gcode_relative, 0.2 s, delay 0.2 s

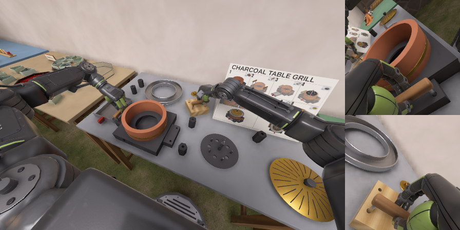R 605 74 93, 14 12 -98, 79 59 18, 13, tips 15 32 124, 23 60 125, 7 60 125, -10 43 56, -22 42 51. L 385 450 84, -1 -16 -99, 3 99 -16, 13, tips 16 -33 124, 25 -61 125, 8 -61 125, -10 -43 56, -22 -42 51. Base. Head 23 48. Camera 97 33 519, 61 26 -75, 39 -92 0

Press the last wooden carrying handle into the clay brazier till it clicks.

T1 G91 G1 X-15.7 Y5.5 Z39.0 A0.0 B-0.1 C7.7 S0.0
T2 G91 G1 X-0.6 Y1.2 Z0.2 A0.0 B0.0 C0.0 S33.2
T2 M100 (thumb) -0.2 6.1 0.3
T2 M100 (index) -0.9 -7.4 0.1
T2 M100 (middle) -1.5 -6.4 0.2
T2 M100 (ring) 0.1 3.3 3.2
T2 M100 (little) 0.5 2.8 2.5
